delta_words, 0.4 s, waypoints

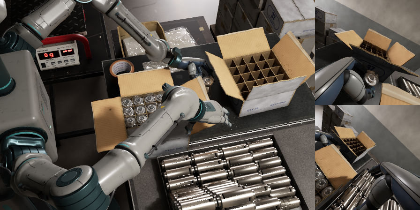R 142 906 578, 0 100 0, 90 0 44, 93, tips 15 -10 122, 21 103 119, 4 105 123, -13 105 119, -28 101 98. L 184 1049 853, 51 49 -71, -76 -13 -63, 32, tips 15 -24 122, 24 -70 123, 6 -73 123, -8 -29 71, -16 -31 61. Camera 1147, 0 81 58, 100 0 0

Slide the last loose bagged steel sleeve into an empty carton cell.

R left 1 tipaway 0 L left 69 up 58 away 28 tipnear 2 cw 6 tipright 1 close 14t502480493i499511498m500513496r500501495l500500497
